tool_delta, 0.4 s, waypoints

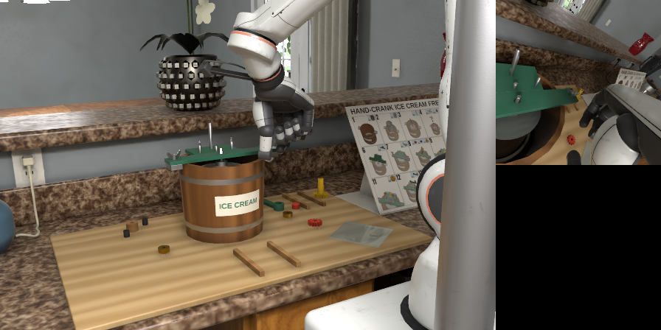R 55 238 1036, 2 100 3, 42 -4 91, 28, tips 23 32 157, 23 99 156, 9 62 105, -14 57 93, -31 56 85. Base. Camera 430, -1 24 97, 100 3 0

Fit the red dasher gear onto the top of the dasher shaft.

R462543562501500493494t500503499i501497499m499500499r500500500l501500500 B500500500
